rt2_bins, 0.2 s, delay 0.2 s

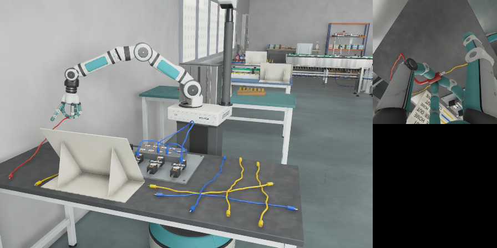R 485 -565 1013, 11 -10 -99, -5 99 -10, 11, tips 0 -14 132, 89 -29 145, 8 11 133, -8 11 132, -97 -31 142. Base. Camera 1771 751 1499, -87 -40 -29, -42 91 1

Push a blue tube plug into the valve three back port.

0 105 126 100 134 135 130 255 128 128 128 128 128 128 128 128 128 128 128 128 128 128 128 128 128 128
